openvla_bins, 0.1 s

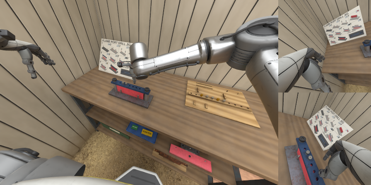R -36 -88 608, -1 72 70, -16 -69 71, 19, tips 14 26 134, 17 75 135, 6 46 79, -11 43 71. L -457 -115 445, 0 72 70, 12 69 -71, 104, tips 9 10 133, 25 -112 135, 6 -113 135, -11 -113 131. Base. Camera 511, 0 -72 -69

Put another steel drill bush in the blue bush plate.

148 130 129 127 130 130 46 128 128 128 128 128 128 128 128 128 128 128 128 128 128 128 128 128 128 255 128 128 128 128 128 128 128 128 128 128 128 128 128 128 128
